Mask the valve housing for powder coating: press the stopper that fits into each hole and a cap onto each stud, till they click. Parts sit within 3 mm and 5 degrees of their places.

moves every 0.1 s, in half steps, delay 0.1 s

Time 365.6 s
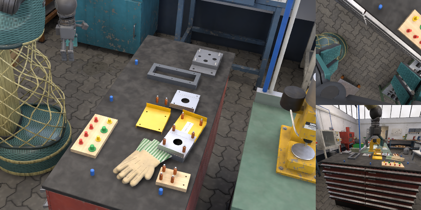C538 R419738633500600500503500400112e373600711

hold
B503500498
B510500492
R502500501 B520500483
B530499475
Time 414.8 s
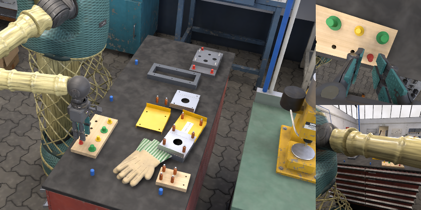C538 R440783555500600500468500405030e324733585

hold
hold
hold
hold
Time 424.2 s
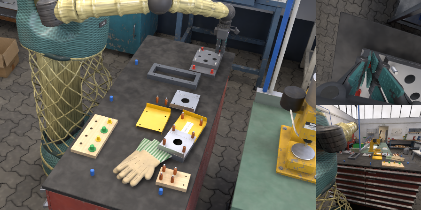C538 R606790747500600500468500405004e514692680

R500526500e504520497
R500532500
R500538500
hold
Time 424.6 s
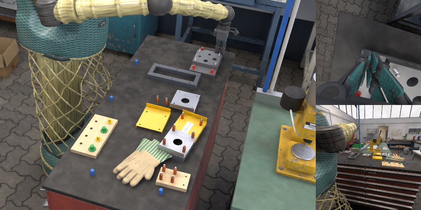C538 R606792747500600500468501405004e514694680

R500528500
R500508500
R500498500
hold
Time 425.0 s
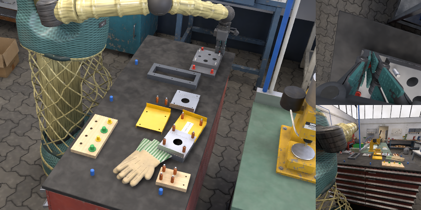C538 R606792747500600500468500405004e514694680

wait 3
R500496500
hold
hold
R500496500500500500524
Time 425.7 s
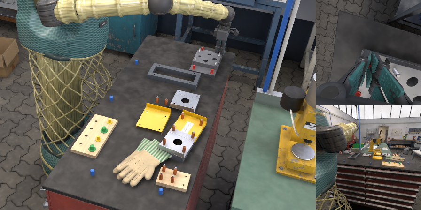C538 R606792747500600500468500405004e514693680

hold
R500496500
hold
R499484502
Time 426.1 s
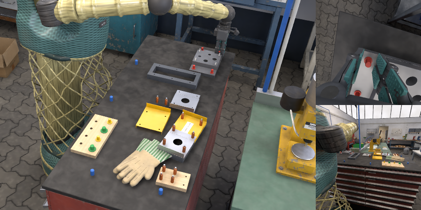C538 R606791746500600501468500405030e514693680

R500454500e494478494
R489430487e485458476
R468424467e475438453
R449436443e467432430
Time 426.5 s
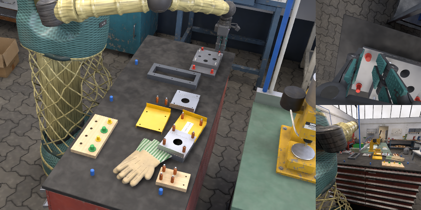C538 R605783746500600500468500405030e513688678

R435462427500500500500e458440412
R426484418e453450405
R423494414e450456406
R423498414e449462409
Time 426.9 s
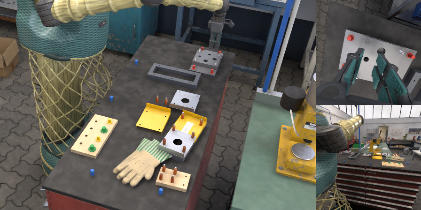C538 R591773729501600500468500405030e501672655

R423502414e447468413
R423502414e443470415
R423502414e441474419
R423502416e439478420
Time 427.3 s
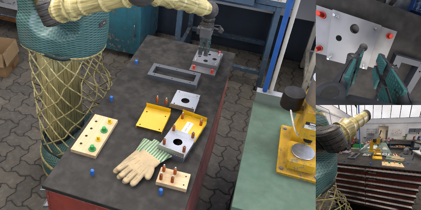C538 R577773713501600500468501405030e492666641

R423502416e435480422
R423502414e431482425
R423502414e428484427
R423502416e427488429
